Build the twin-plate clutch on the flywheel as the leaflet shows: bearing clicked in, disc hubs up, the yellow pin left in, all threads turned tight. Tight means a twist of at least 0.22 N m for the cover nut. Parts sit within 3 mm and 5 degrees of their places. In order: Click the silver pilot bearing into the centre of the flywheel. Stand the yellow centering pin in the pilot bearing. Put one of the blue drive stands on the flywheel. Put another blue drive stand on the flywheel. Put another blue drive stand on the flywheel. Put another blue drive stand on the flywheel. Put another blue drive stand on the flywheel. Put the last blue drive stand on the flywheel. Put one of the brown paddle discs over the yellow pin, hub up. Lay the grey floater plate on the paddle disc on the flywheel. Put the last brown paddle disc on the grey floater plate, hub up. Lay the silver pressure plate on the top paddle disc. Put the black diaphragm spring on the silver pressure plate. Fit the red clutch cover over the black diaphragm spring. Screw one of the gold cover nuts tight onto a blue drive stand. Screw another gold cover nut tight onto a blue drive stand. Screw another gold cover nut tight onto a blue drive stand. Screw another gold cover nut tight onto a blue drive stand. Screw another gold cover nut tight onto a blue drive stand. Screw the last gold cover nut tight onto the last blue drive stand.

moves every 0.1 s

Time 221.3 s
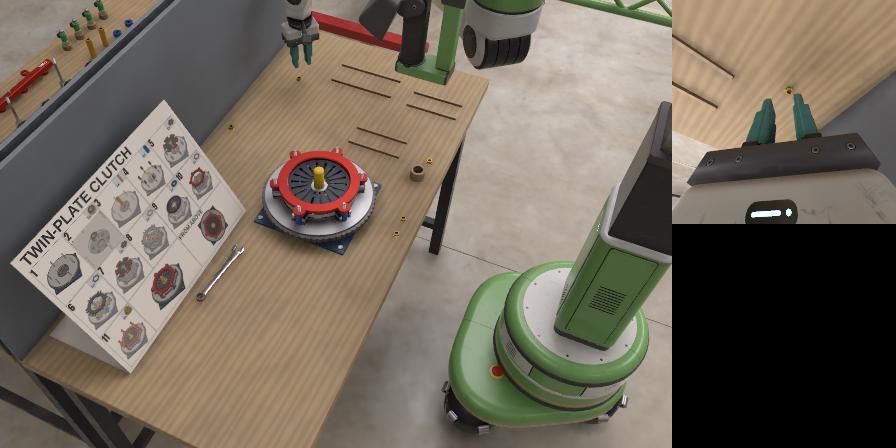C551 R472802636500600499409499459028e545713614

R498520506501499500500
R499510501
hold
R500500499
hold
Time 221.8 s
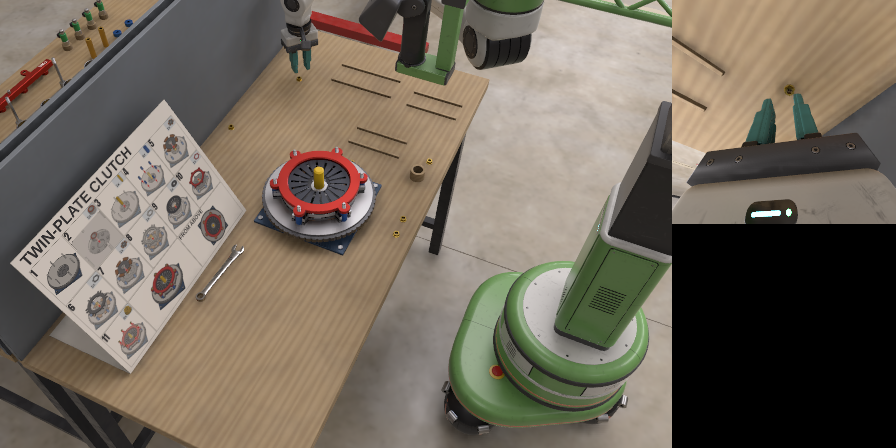C551 R471807638500600500409500458028e543717613

hold
R500499500
R499500500
R498504497500502500500
R497509494500504500500
R497511493500505500500
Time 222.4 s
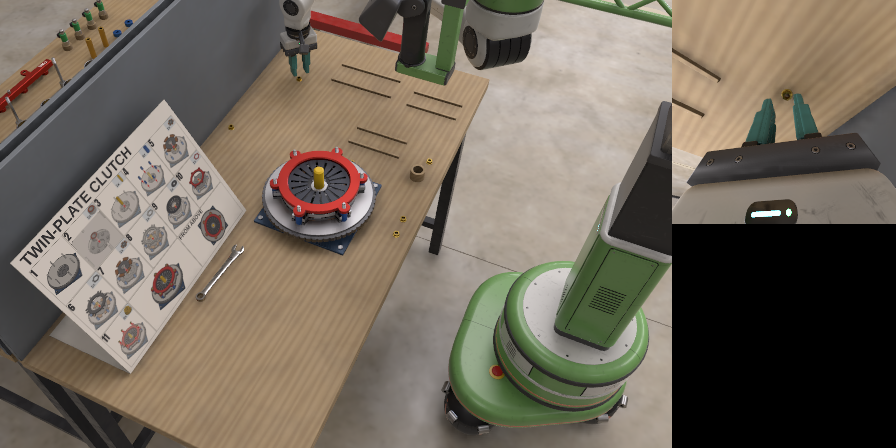C551 R470810636500600500408500461028e542718612

R497512494500505500500
R498510496
R500508498
hold
R500501500
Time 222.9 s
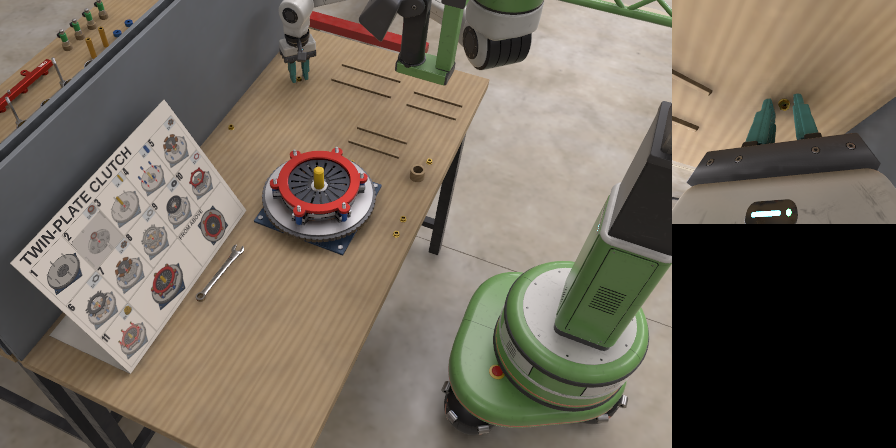C551 R470814635500600500407500465028e541721611

hold
R500500500500500500472
hold
hold
hold
hold
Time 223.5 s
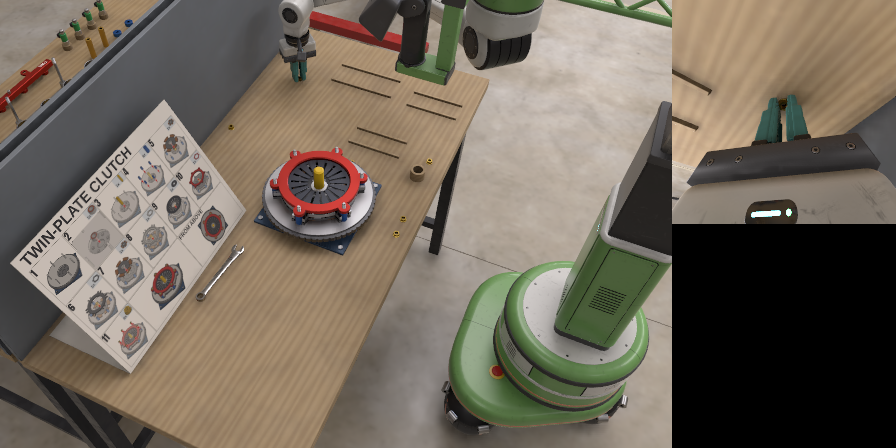C551 R469814635500600500407500465012e541721611

hold
hold
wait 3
R500489498500498500500
R500479493500494500500
R501474479500487500500
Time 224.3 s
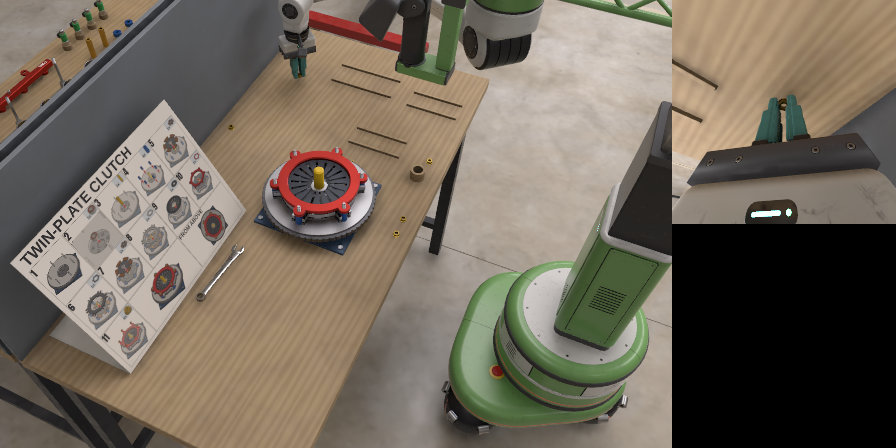C551 R470808633500600500409500459012e542718612

R501477464500480500500
R501481452500476500500
R501485447500476500500
R501487445500475500500
R501486445499475499500
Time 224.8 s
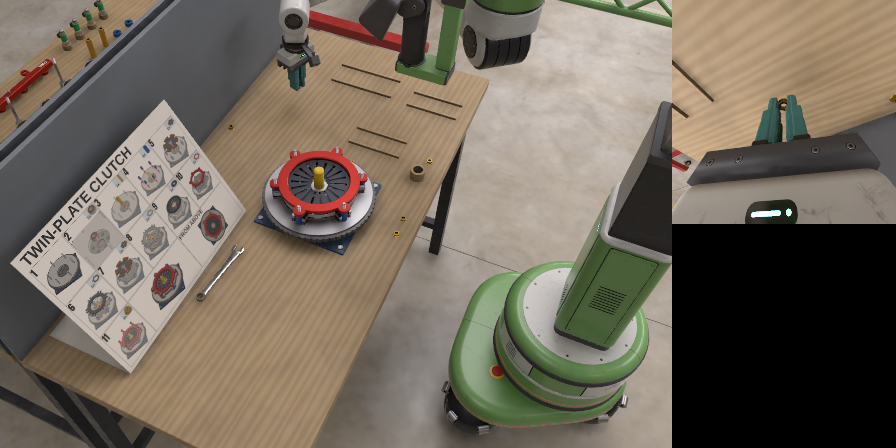C551 R470799607499600501434500425012e545707615

R501486445499475499500
R501486445500475499500
R501486445500475500500
R501486445499475500500
R501487445499475500500
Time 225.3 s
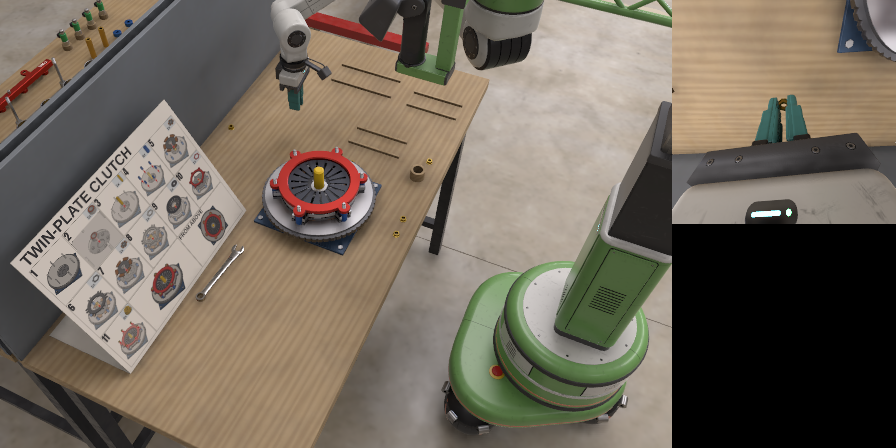C551 R470792578500600500474500403012e539701613

R501487445500475500500
R502487445500475500500
R502486446500476500500
R501486446500476499500
R501487448500476499500
